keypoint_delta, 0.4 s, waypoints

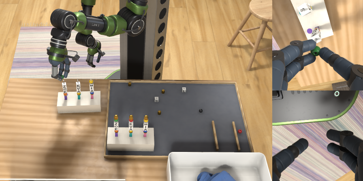R -208 1596 1721, 0 100 0, -62 0 -78, 27, tips 0 -23 145, 12 22 147, -12 22 147. L -271 1098 1104, 0 100 0, -36 0 -93, 4, tips 0 11 145, 12 -11 146, -12 -10 146. Base. Camera 2102, 2 73 68, 100 -2 0

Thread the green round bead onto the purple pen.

R499500500499500497504500504t500500500i500500500m500500500 L505509499501500504498500496t500494498i500504499m500505498 B500500500
